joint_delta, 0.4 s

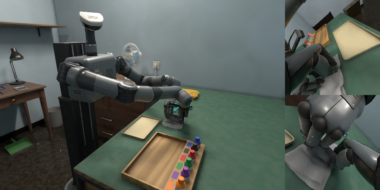R joints 77 8 -76 58 102 -50 -42, 559 203 20, 1 0 -100, -11 99 0, 0, tips 17 37 124, 24 53 125, 6 49 125, -13 40 60. L joints 15 54 -18 119 85 -79 -45, 468 189 51, -1 -1 -100, -8 100 -1, 1, tips 17 -30 124, 24 -49 124, 6 -46 123, -14 -42 56. Torso joints 596. Base. Camera 729 -789 536, -39 86 -33, 91 41 0

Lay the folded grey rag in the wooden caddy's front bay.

R521525513540498483531500t502521492i499489495m500489494r500502496 L506506510508510491510499t502481494i499508497m500507496r500500500 B500500500
